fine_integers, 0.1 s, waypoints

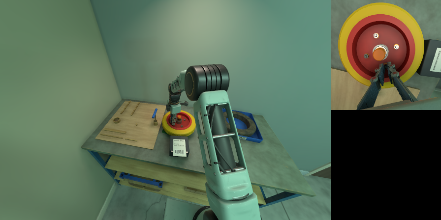R 569 204 988, 0 0 -100, -86 -51 0, 12. Base. Camera 3 151 1594, 74 14 -65, 19 -98 0
56895,20415,98808,27244,-15620,54,1183,0,0,0

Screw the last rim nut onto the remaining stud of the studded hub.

57027,20284,98840,22702,-21772,148,0,-58,-1,7
